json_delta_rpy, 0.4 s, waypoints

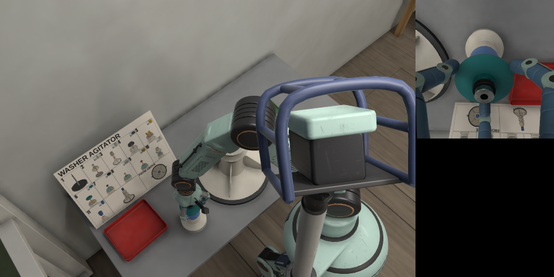R 340 277 154, 1 0 -100, 51 86 0, 74, tips 0 -46 147, 39 21 146, -39 23 146. Base. Camera -125 540 1463, 41 -33 -85, -69 -73 -5

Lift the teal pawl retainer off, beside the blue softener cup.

{"arm": {"position": {"x": -0.3, "y": -0.6, "z": -19.9}, "rotation": {"roll": 0.4, "pitch": -0.2, "yaw": 0.0}, "grip": 0.42, "thumb": {"thumb_x": 0.0, "thumb_y": 8.0, "thumb_z": -1.0}, "index": {"index_x": -9.5, "index_y": -6.3, "index_z": -2.0}, "middle": {"middle_x": 11.3, "middle_y": -6.3, "middle_z": -1.8}}, "base": {"forward": 0.1, "left": 0.0, "turn_left": 0.0}}
